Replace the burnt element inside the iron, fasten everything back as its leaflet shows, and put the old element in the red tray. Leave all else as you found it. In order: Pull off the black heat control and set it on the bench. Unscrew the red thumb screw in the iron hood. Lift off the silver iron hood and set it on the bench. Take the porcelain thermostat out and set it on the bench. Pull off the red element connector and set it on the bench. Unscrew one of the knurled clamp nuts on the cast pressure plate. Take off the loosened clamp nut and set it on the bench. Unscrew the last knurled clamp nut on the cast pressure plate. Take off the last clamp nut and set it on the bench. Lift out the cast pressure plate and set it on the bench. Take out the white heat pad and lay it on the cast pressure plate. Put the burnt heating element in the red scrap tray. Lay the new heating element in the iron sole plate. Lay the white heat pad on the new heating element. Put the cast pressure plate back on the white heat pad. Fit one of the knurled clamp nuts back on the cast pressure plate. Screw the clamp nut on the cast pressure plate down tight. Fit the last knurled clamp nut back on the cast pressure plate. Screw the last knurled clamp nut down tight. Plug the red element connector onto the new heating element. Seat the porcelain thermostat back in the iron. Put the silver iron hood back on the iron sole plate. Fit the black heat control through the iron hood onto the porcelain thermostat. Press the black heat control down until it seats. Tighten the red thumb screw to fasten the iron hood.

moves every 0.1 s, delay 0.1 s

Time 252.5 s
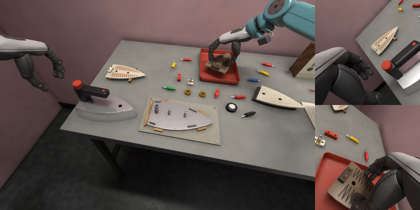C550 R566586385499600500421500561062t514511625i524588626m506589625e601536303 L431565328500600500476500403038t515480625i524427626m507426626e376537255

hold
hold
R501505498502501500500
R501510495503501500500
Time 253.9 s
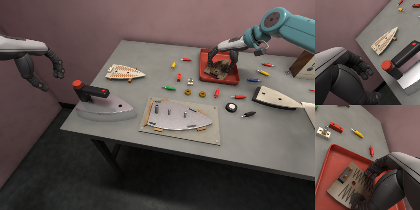C550 R567593384500600502421499562062t514511625i524588626m506589625e604539302 L431565328500600500476500403038t515480625i524427626m507426626e376537254

R500504500
R500504500e498498501
R500500500e500500500
hold
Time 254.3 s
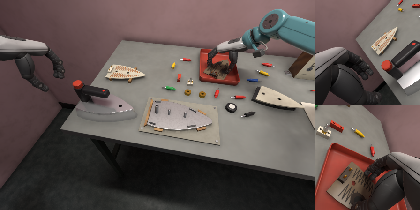C550 R567594384500600502421499562062t514511625i524588626m506589625e604540302 L431565329500600500476500403038t515480625i524427626m507426626e377537255

hold
hold
hold
hold
R500500500500499500500i499485499 L503490504t500501500i500499500m500499500
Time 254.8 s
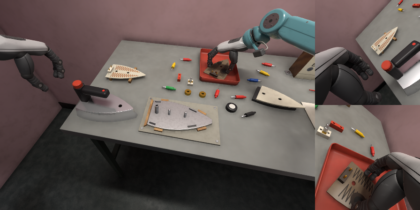C550 R567594384500600502421499562062t514511625i524588626m506589625e604540302 L431565328500600500476500403038t515480625i524427626m507426626e376537254

Rt502519498i499490500m500492499 L507482510t500507500i500493500m500494500
Rt501502501i500499501m501500500 L519490526500499500500t500512500i500488500m500488500
Rt501488500i500507500m501507500 L530505543500498500500t500516500i500484500m500484500
Rt501485500i500508500m501508500 L537515551t500518500i500482500m500482500
